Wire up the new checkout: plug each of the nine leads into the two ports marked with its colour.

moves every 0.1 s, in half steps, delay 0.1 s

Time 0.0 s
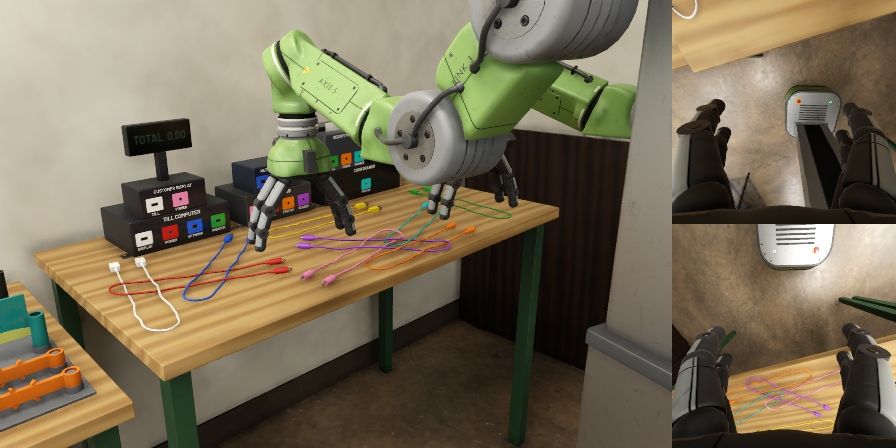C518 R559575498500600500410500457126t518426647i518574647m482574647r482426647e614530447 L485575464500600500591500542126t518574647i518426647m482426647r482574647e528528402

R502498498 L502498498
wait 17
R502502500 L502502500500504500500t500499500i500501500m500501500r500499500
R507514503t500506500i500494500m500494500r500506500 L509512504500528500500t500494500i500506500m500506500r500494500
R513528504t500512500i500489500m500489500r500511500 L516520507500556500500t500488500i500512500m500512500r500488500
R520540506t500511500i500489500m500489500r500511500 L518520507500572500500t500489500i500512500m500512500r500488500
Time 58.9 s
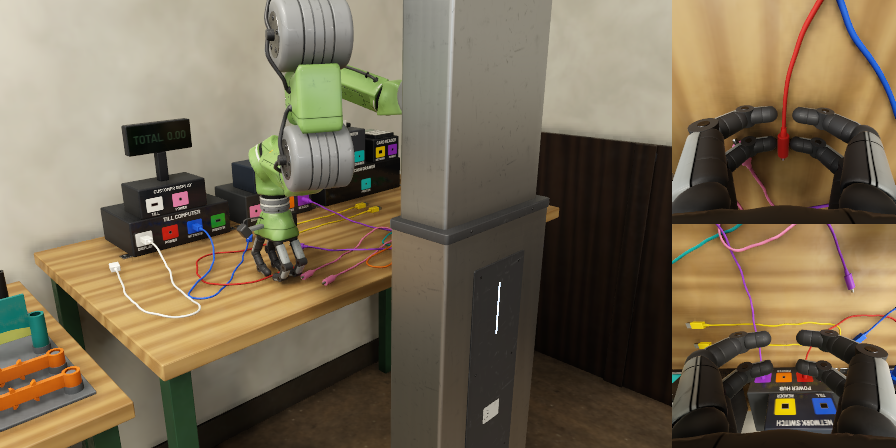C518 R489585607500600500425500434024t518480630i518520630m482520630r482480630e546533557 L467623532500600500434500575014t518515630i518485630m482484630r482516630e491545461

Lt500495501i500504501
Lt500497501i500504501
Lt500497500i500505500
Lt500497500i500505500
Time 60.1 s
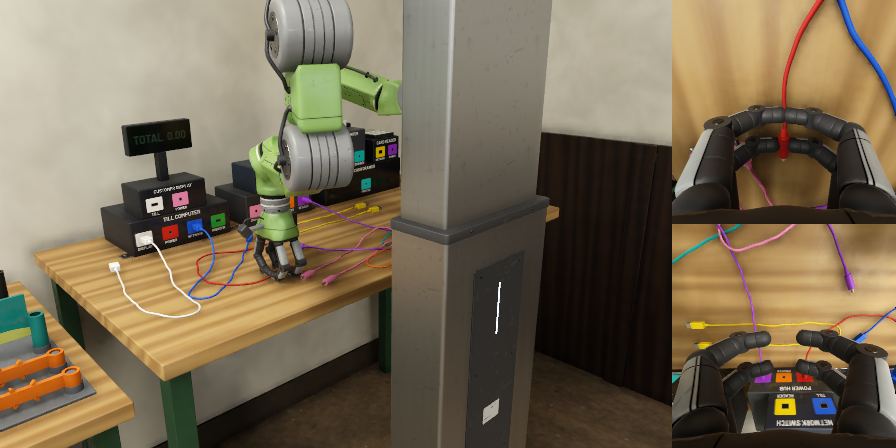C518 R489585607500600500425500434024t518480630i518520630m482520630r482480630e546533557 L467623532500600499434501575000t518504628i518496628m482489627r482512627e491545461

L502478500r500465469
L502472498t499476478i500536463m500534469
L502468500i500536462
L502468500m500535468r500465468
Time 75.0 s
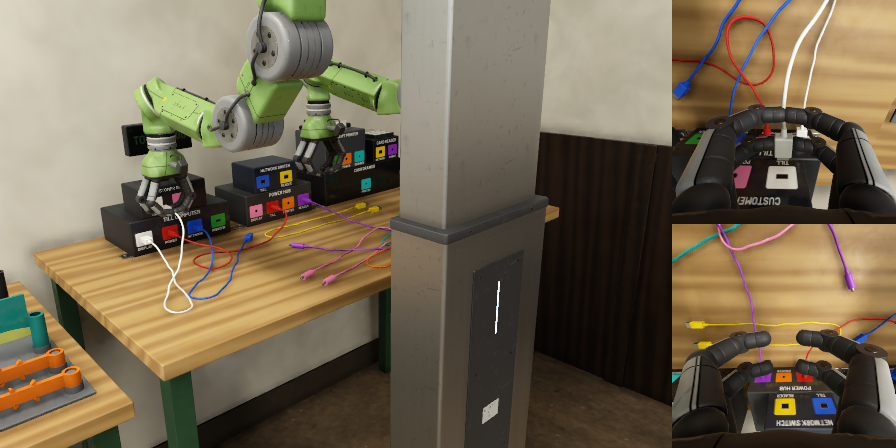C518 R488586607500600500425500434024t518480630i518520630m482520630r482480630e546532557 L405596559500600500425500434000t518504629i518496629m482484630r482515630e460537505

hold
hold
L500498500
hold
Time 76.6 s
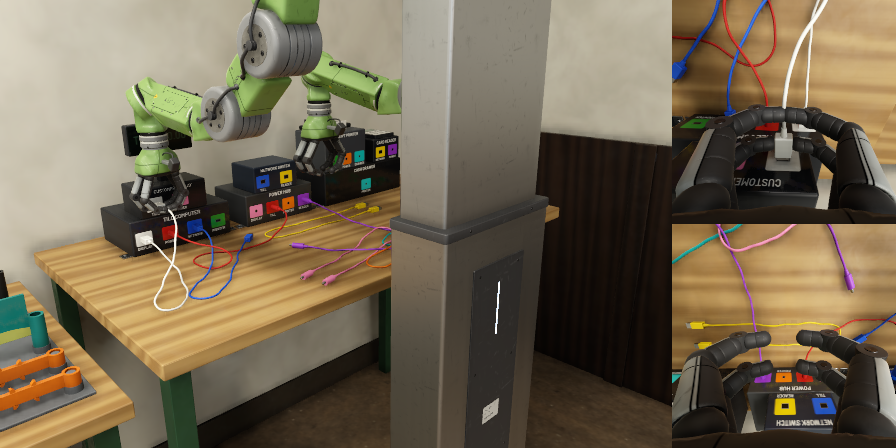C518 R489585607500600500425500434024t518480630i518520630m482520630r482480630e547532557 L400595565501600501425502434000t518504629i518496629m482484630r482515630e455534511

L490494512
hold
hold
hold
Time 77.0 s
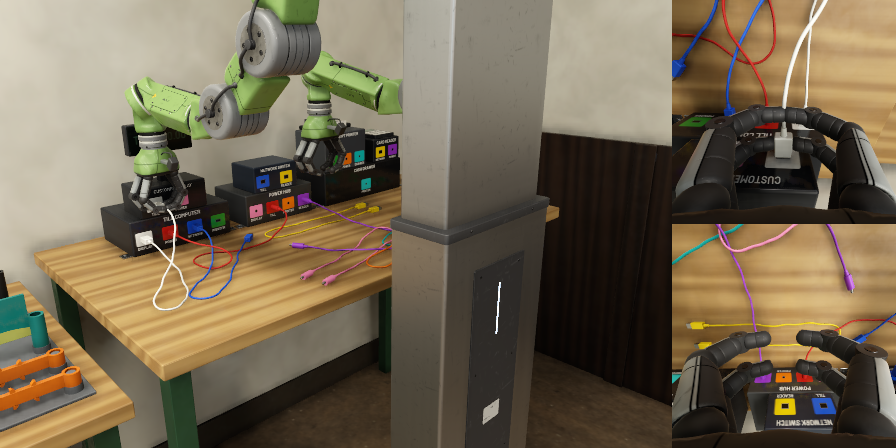C518 R489585607500600500425500434024t518480630i518520630m482520630r482480630e546532557 L399595566501600501425502434000t518504629i518496629m482484630r482515630e454533512

hold
hold
L494494509
L491492514
L487492517
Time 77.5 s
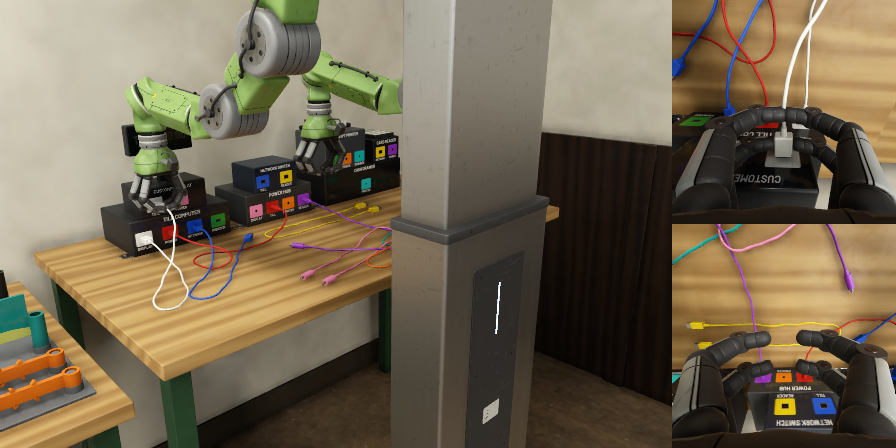C518 R489585607500600500425500434024t518480630i518520630m482520630r482480630e546532557 L399595566501600501425502434000t518504629i518496630m482484630r482515630e453533512

L485490519
L489492516
L487490517
hold
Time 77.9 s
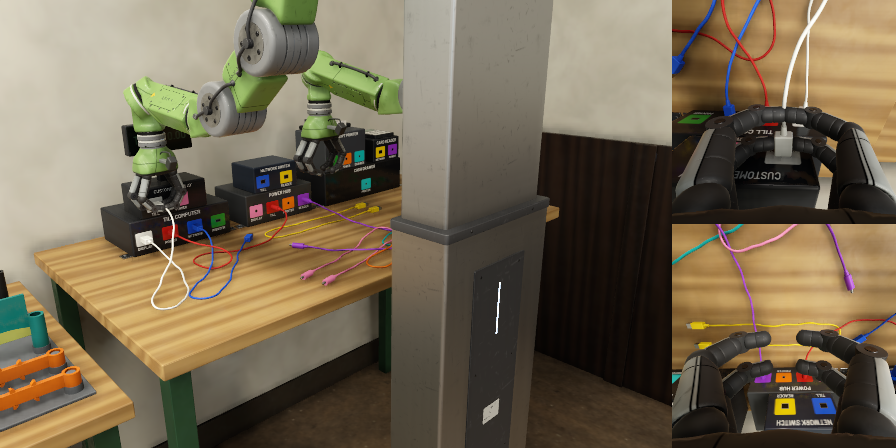C518 R489585607500600500425500434024t518480630i518520630m482520630r482480630e546532557 L398595567501600501425501434000t518504629i518496630m482484630r482515630e452532513

hold
L494494509
L498496502
L500496502
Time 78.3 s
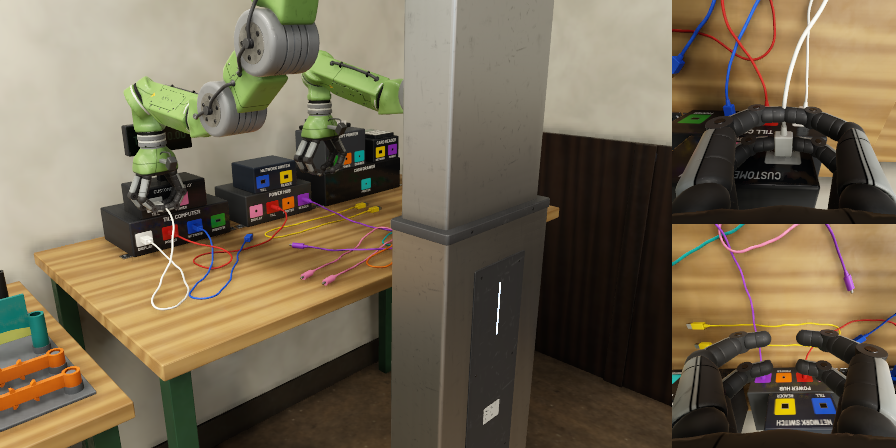C518 R489585607500600500425500434024t518480630i518520630m482520630r482480630e546532557 L398595567501600501425501434000t518504629i518496630m482484630r482515630e452532513

hold
hold
hold
R515498503 Lt500479479i500534465m500536468r500464468
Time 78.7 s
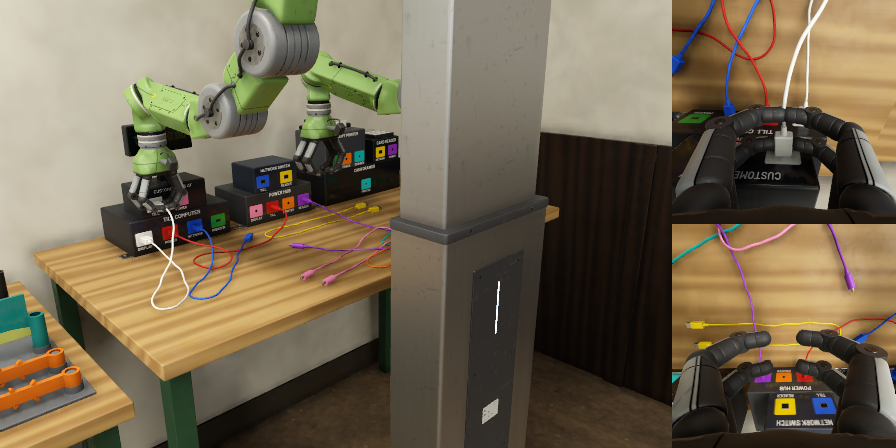C518 R488585607500600500425500434024t518480630i518520630m482520630r482480630e546532557 L398595567501600501425501434000t518504629i518496630m482484630r482515630e453533512

R530498508 Lt500493491i500517485m500523485r500477485
R543500510 Lt500510500i500492499m500502498r500498498
R547500511 Lt500517503i500481502m500493501r500507501
R541500510 Lt500518504i500477502m500492500r500509500
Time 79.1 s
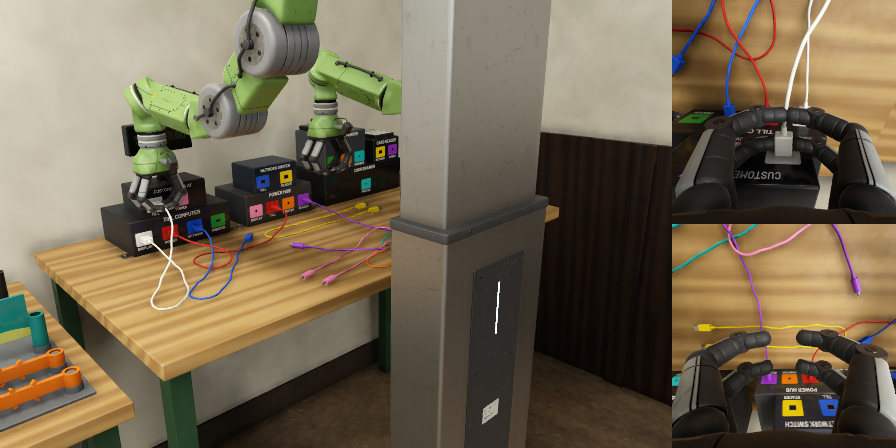C518 R494585608500600500425500434024t518480630i518520630m482520630r482480630e549533556 L398595567501600501425502434000t518508628i518497628m482485630r482515630e453533512

R532500508 Lt500513502i500482502m500491501r500509501
Lt500503499i500494500m500496500r500504500
R506498499 L505498495i500501500m500499500r500500501
L514482487t500498499m500501500r500498500
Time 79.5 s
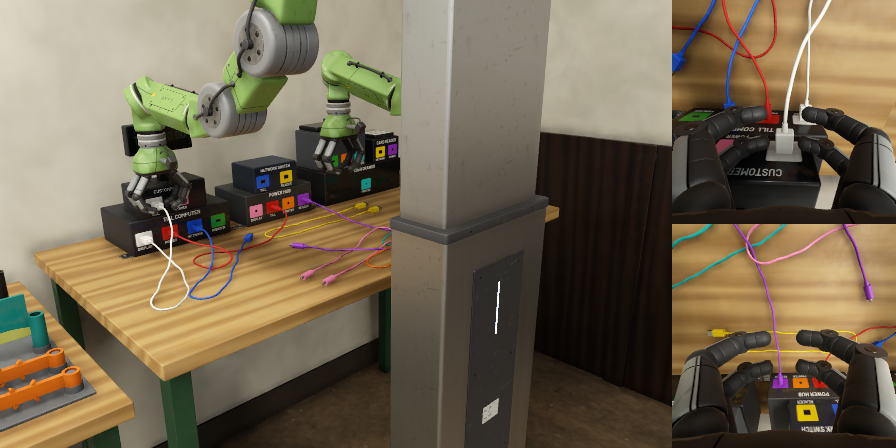C518 R500586610500600500425500434024t518480630i518520630m482520630r482480630e552533554 L398595568501600501425502434034t518525631i518475631m482476631r482524631e453532513

L526468478i500502500
L552472465500506500500t500499500m500501500
L578488452498518500500t500498500i500502500m500503500r500497500
L592502449498542500500t500497499i500505498m500505498r500495498
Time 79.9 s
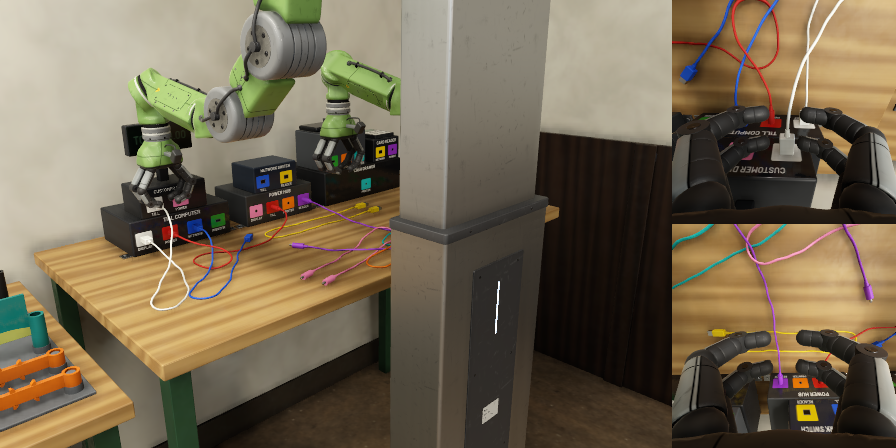C518 R500585610500600500425500434024t518480630i518520630m482520630r482480630e552533554 L404591563501600502424502435029t518523630i518478630m482477631r482523631e458535508

L595508457500566500500t500489495i500518491m500517491r500482491
L595512467500578498500t500499500i500502499m500502499r500497499
L597514477500582498500t500493497i500511495m500512495r500489495
L599514486498582500500t500504503i500491505m500492505r500509505
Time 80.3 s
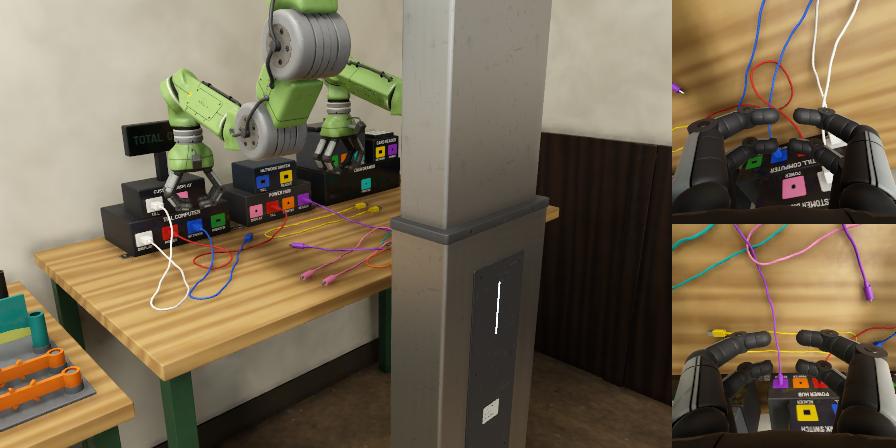C518 R500585610500600500425500434024t518480630i518520630m482520630r482480630e552533554 L424592555500600501404501472011t518516628i518489626m482488626r482511626e473540495

L600514492498580500500i500493504
L601514496500580498500
L599514497500580498500t500502501
Re500498500 L595510493500570500500e519512464
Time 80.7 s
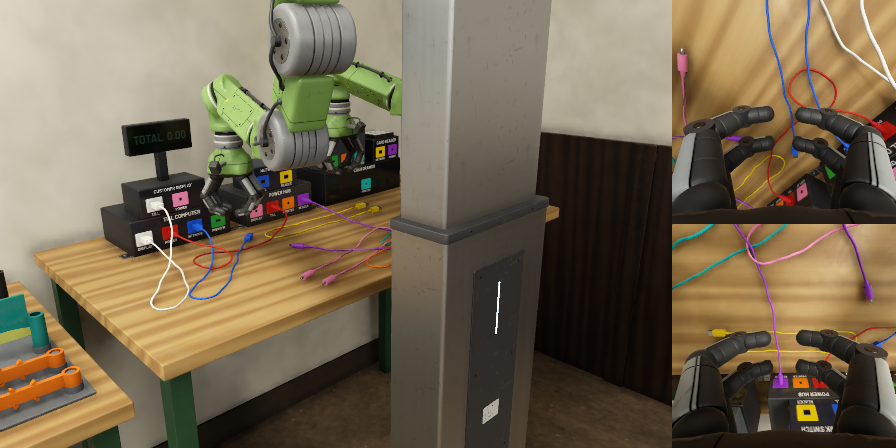C518 R500585610500600500425500434024t518480630i518520630m482520630r482480630e552533554 L445595553500600500405500531021t518519630i518481630m482481630r482519630e482543486

L587508489500556500500
L569504488500536498500
L551502490500518498500
L527500493
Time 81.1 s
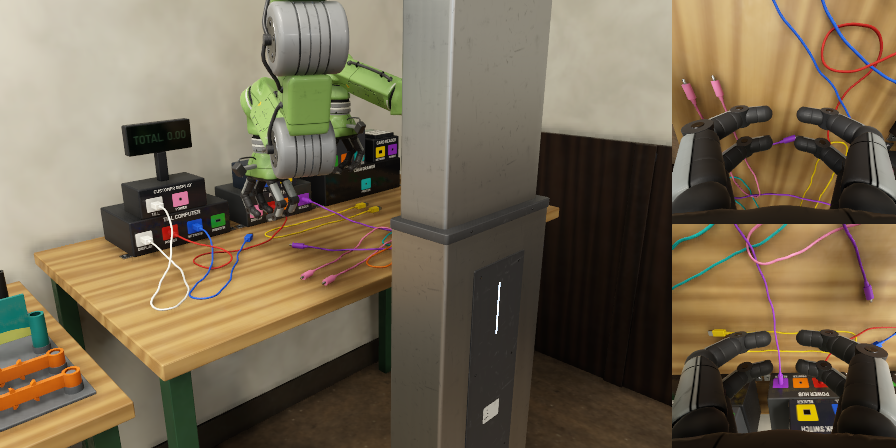C518 R500585610500600500425500434024t518480630i518520630m482520630r482480630e552533554 L463596551499600500426500568023t518520631i518480631m482480630r482520631e485544478

hold
hold
hold
hold
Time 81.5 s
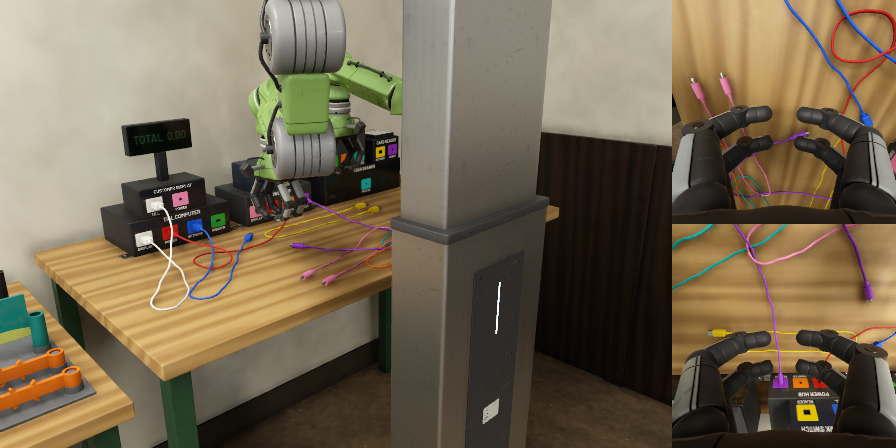C518 R500585610500600500425500434024t518480630i518520630m482520630r482480630e552533554 L466596551500600500428500569023t518520631i518480631m482480630r482520631e485544477

hold
B500495500
B500487500
R504500499500502502500 B500477500
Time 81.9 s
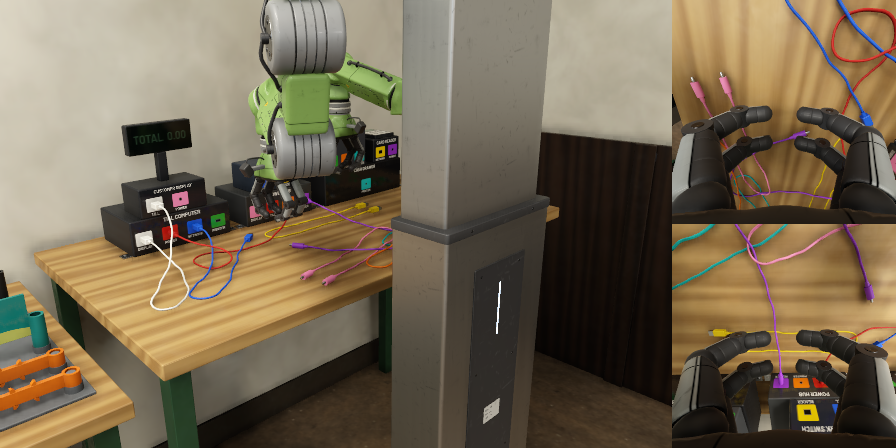C518 R501585611501600500425501434024t518480630i518520630m482520630r482480630e552533554 L467596551500600500428500569023t518520631i518480631m482480630r482520631e486544477

B500468500
B500459499
B500452499
B500447499
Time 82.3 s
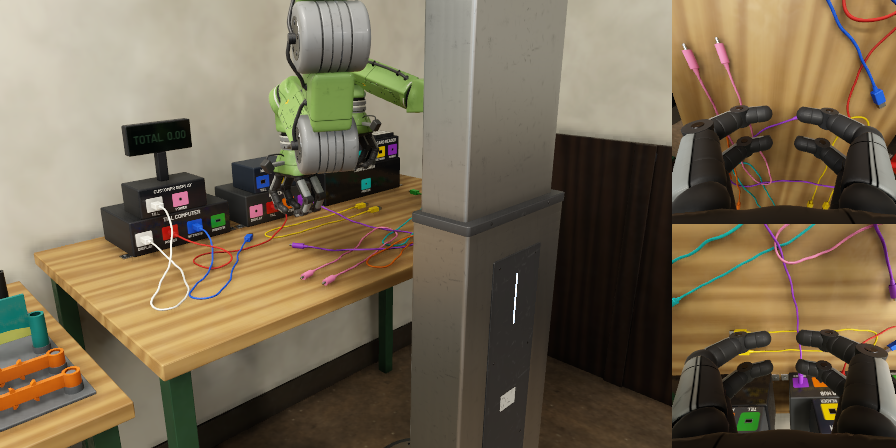C518 R512585620500600500424500435024t518480630i518520630m482520630r482480630e562533563 L478596561500600500428500569023t518520631i518480631m482480630r482520631e495544486

B500442499
B500440499
B500438500
B500438500
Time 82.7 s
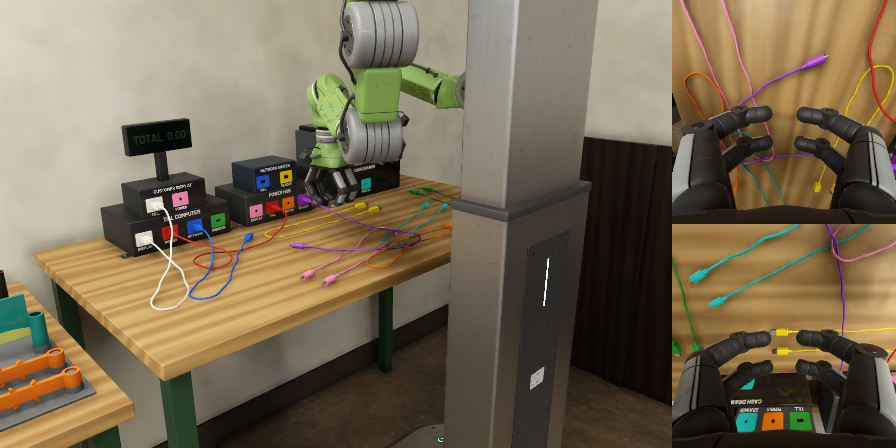C518 R532585637500600500424500435024t518480630i518520630m482520630r482480630e581533578 L497596578500600500428500570023t518520631i518480631m482480630r482520631e513544502

B500439499
B500443499
B500447499
B500453499
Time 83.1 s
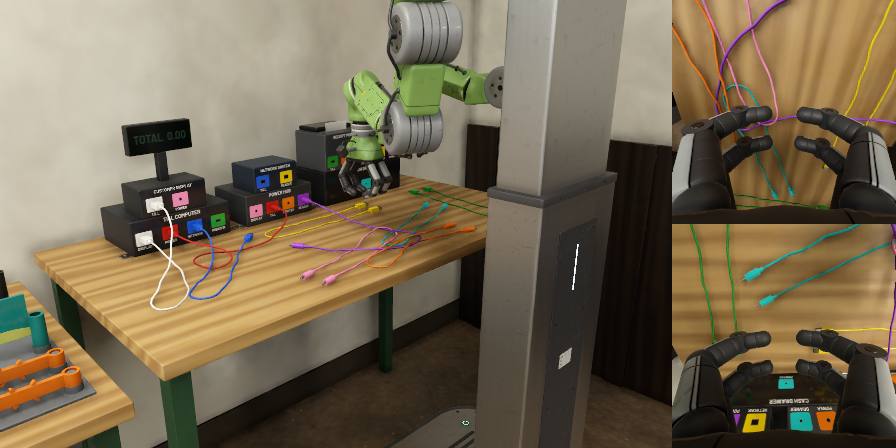C518 R552586654499600500424499435024t518480630i518520630m482520630r482480630e600533595 L517596595500600499428500570023t518520631i518480631m482480630r482520631e533544519

B500460499
B500468500
B500477500
B500486500
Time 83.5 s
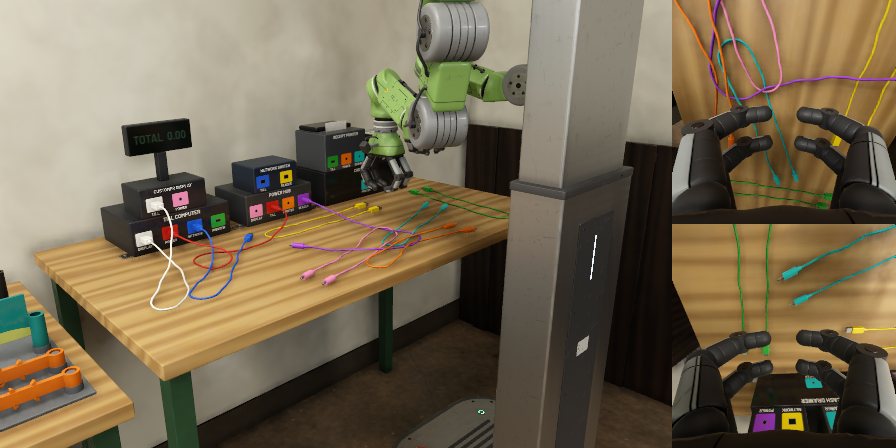C518 R564586665499600500424499435024t518480630i518520630m482520630r482480630e614533607 L529596606500600499428500570023t518520631i518480631m482480630r482520631e547544531

hold
hold
hold
R500498498
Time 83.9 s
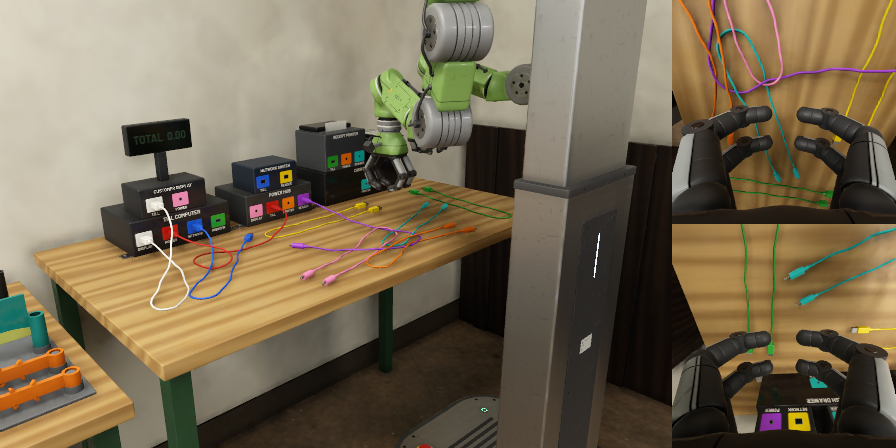C518 R565585666500600500424500435024t518480630i518520630m482520630r482480630e617533609 L531596607500600500428500570023t518520631i518480631m482480630r482520631e549544533

hold
hold
hold
hold
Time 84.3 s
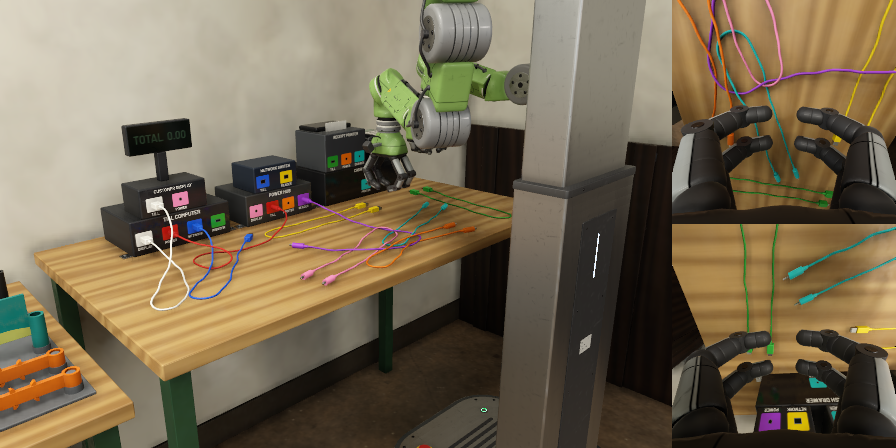C518 R565585666500600500424500435024t518480630i518520630m482520630r482480630e617533609 L531596607500600500428500570023t518520631i518480631m482480630r482520631e549544533

hold
hold
L524506497500510500500
L553516498500522500500
